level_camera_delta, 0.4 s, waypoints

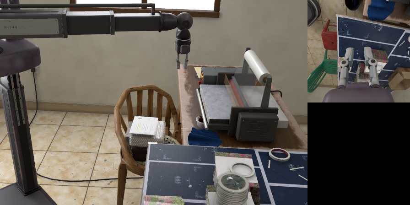R 137 590 1510, 1 100 0, 98 -1 18, 20. Camera 976, 1 46 89, 100 -3 0

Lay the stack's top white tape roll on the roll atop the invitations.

R564500633500512500500
